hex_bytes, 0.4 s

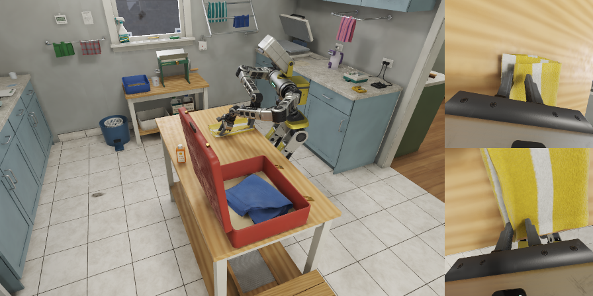R 191 932 1679, -18 98 -1, -37 -6 93, 27. L -17 932 1589, -44 86 26, -19 -37 91, 26. Base. Camera 1818, 0 56 83, 100 1 0

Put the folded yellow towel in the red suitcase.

8036BC7EA800800800C278006E177D7F77FE7FCC36800800800
